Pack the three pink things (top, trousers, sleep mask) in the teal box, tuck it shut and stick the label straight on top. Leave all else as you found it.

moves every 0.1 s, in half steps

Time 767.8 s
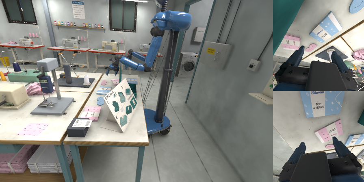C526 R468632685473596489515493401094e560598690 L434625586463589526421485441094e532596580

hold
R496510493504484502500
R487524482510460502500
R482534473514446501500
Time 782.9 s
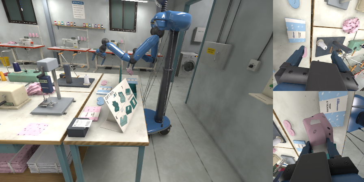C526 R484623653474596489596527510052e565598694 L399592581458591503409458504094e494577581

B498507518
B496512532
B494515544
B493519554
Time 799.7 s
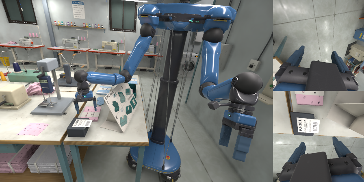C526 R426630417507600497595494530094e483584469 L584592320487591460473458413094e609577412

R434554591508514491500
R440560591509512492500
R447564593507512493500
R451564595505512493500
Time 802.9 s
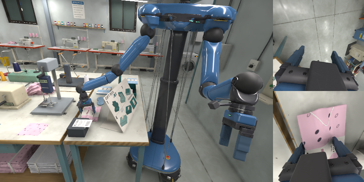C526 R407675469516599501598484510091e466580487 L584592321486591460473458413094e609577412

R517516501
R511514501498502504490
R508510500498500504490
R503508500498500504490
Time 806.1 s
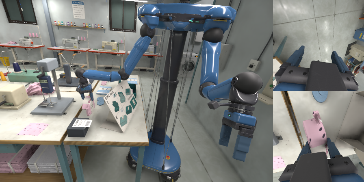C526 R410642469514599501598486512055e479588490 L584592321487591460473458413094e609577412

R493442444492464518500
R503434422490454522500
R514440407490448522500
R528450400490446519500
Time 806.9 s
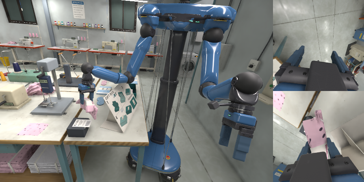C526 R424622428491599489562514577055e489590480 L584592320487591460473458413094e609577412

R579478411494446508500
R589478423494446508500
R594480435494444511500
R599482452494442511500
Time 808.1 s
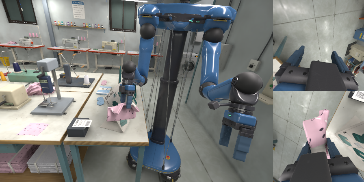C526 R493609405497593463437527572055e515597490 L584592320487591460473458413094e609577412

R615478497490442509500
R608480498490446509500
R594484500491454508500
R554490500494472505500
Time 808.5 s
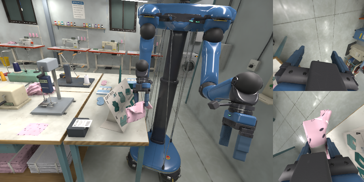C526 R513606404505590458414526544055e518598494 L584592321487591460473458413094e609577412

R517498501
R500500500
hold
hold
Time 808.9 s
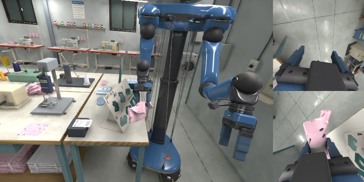C526 R515605404506590457412525540055e519598495 L584592320487591460473458413094e609577412

hold
B498499500
B492497499
B484495499
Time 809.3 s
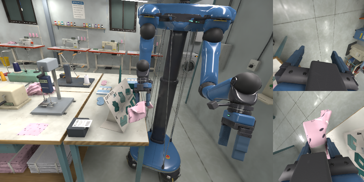C526 R515606406506590457412525541055e518598497 L584593322486591461473458413094e608577414

B476492498
B468489497
B461487496
B455485496
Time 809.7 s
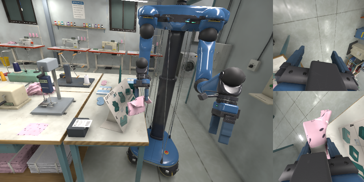C526 R514605423506590457413525542055e518598511 L582592338486591460472458414094e607577427

B449483496
B444481496
B441480495
B438479494
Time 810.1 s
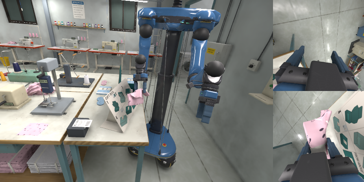C526 R512606447505590457413525543055e518598538 L579592361486591461471458414094e606577453

B435479494
B434478494
B435478494
B436478495
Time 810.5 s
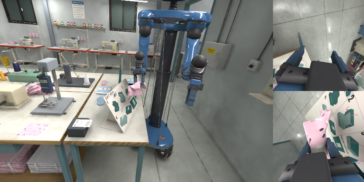C526 R511605483504590457414525544055e518598569 L576591396485591461470458415094e604577483

B439480495
B443481495
B447482495
B452483496
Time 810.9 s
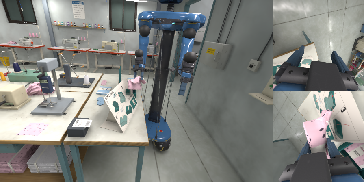C526 R510605510504590457415525546055e518598597 L574591422484591461468458415094e603577509

B458486496
B465488497
B472491498
B480493498
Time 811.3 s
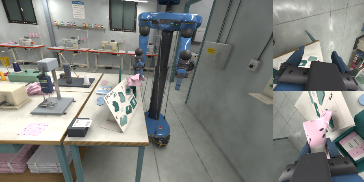C526 R509605525503590456415526546055e519598615 L573591437484591461468458415094e603577526

B488496498
hold
hold
R506516540508490512500 B500500500
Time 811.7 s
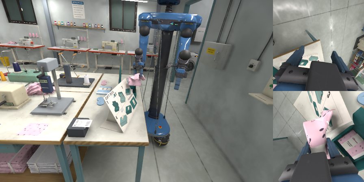C526 R509606529502590457415524546055e519598618 L572592439484591461467458415094e603577529

R511530587518482524500
R505540616522476531500
R487548624526472533500
R451552611529472533500
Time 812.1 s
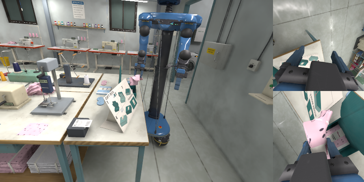C526 R509614551489595471406499533055e521597637 L572592440484591461467458415094e603577529

R417552587534474532500
R398554572534474529500
R393552563533474525500
R399544558530478522500
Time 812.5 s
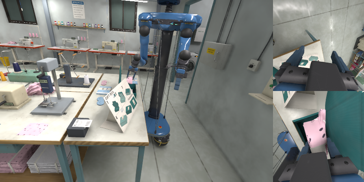C526 R486627569472596492404472507056e527595646 L572592439484591461467458415094e603577529

R413534553527482519500
R449520532516488512500
R482506510
hold
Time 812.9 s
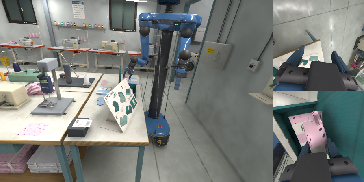C526 R477631575466594499406466497056e530595646 L572592440484591461467458415094e603577529

hold
hold
hold
hold
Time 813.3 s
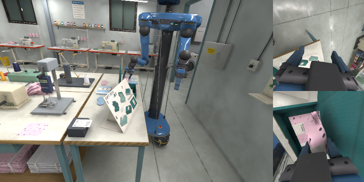C526 R477631575465594499406465497056e530595646 L572592439484591461467458415094e603577529

R499498499
hold
hold
hold
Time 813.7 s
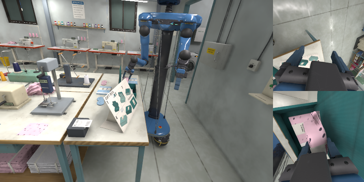C526 R477631575466594499406466497056e530595645 L572592440484591461467458415094e603577529

R482540495498500504500
R465580491498498507500
R473590494
R496584498
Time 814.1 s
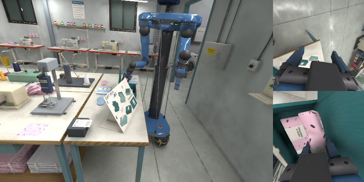C526 R472647573463593499407463496051e531595645 L572592440484591461467458415094e603577529

R517558501499500499490
R538530504499500496490
R548520503500500494490
R551524503500500492500
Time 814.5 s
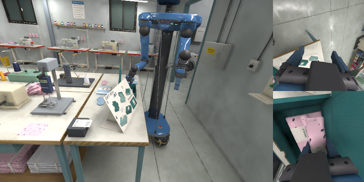C526 R480654574466594499406466496051e530594648 L572592440484591461467458415094e603577529

R545528503501500489500
R540530502501500486500
R530532500501500483500
R521530500500500482532
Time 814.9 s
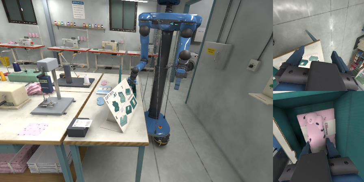C526 R487661574475597499403474496050e529594649 L572592440484591461467458415094e603577529

R506520500499500484500
R493508501499500490500
R493502501500500494500
R497494500
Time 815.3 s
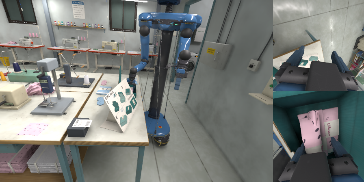C526 R487663574483599499402483496083e530595647 L572592440484591461467458415094e603577529

R500462500
R503428500501500501512
R508416500501500504500
R513422502500500506500
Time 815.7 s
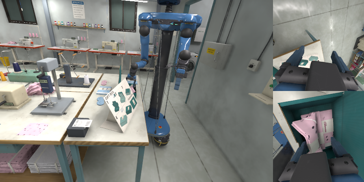C526 R489648574481598499402481496082e530594648 L572592440484591461467458415094e603577529

R510454502500500506500
R503486500
R500498500
hold
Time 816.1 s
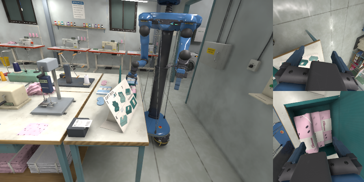C526 R489645574479598499402479496094e529594649 L572592440484591461467458415094e603577529

R500500500
hold
hold
hold
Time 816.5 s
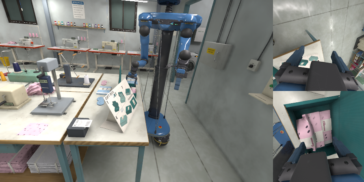C526 R489645574479598499402479496094e529594649 L572592440484591461467458415094e603577529

hold
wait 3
R497512503
R493528504500498500500
R494542503
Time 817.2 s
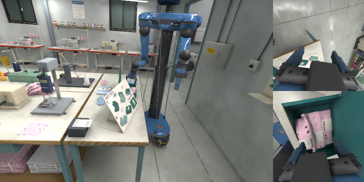C526 R489647574479598499402479496094e530594649 L572592440484591461467458415094e603577529

R499550501
R501550501
R500546500
R496540498
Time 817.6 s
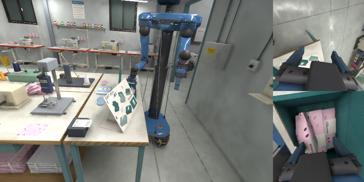C526 R488659574479598499402479495094e530594649 L572592440484591461467458415094e603577529

R490534498
R483526499
R479518500
R480512499
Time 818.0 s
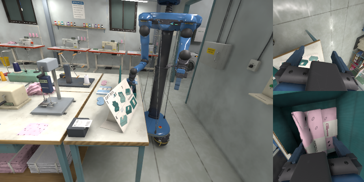C526 R485665574479598499402479495094e530595646 L572592440484591461467458415094e603577529

R484506501
hold
R497494500
R503460500
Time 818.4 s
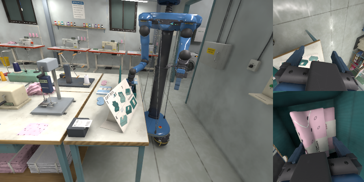C526 R483665574479598499402479495094e531595645 L572592440484591461467458415094e603577529

R508424500
R520406501
R527410503
R518444502
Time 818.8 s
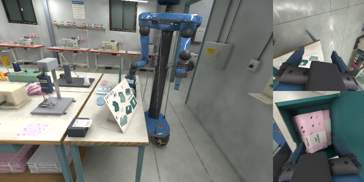C526 R486649574479598499402479495094e531594648 L572592440484591461467458415094e603577529

R507480502
hold
hold
R510526499501502483460
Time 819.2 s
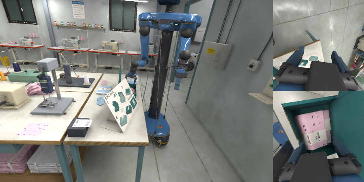C526 R488644574479598499402479495094e530594649 L572592440484591461467458415094e603577529

R518550500502502469460
R518558500501502465460
R517558501501500465500
R523556501500500467466
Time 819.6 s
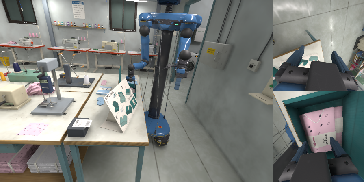C526 R491655574501600500400501497077e531596642 L572592440484591461467458415094e603577529

R530552500502500472500
R528540502501500483500
R523530501
R514520501
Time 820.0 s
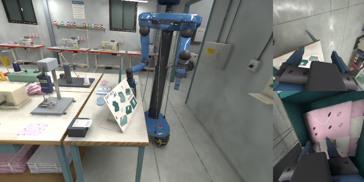C526 R497666574518598501402518497050e530596640 L572592440484591461467458415094e603577529

R510514502500500500514
R503514503
R497512503500500497527
R491510502
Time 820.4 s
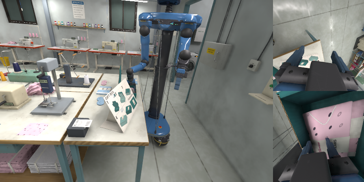C526 R497666574516599501401516497050e530596640 L572592440484591461467458415094e603577529

R486510502
hold
R494506500
R492492500500500503500
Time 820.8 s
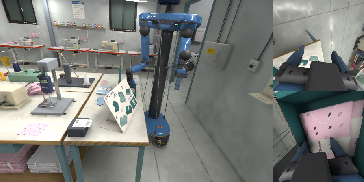C526 R495666574516599501401516497077e530596639 L573592440484591461468458415094e603577529

R484474501499500511500
R480444499500500521500
R479420500500500530512
R480414502498500534500
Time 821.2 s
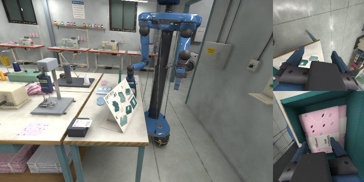C526 R491655574501600500400501497078e531595643 L572592439484591461467458415094e603577529

R482424500498500534500
R489454499499500523500
hold
hold
